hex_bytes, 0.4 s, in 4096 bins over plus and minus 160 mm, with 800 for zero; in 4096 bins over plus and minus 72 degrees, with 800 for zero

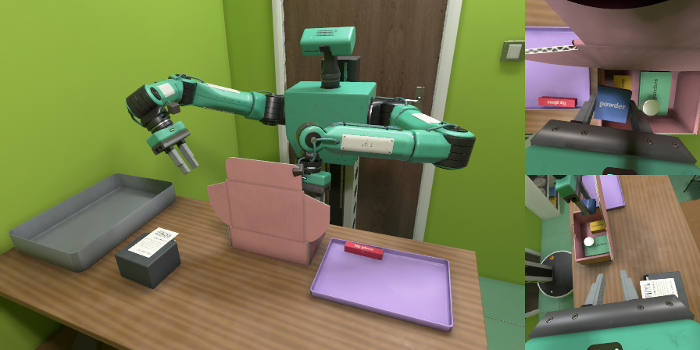R -226 374 862, 50 84 -23, -42 0 -91, 30. L 82 502 791, -10 98 -17, -83 1 55, 57. Base. Camera 621, -3 43 90, 100 7 0

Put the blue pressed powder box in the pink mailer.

7F38017FB800800800BB294EC0489F82C80572A842800800800
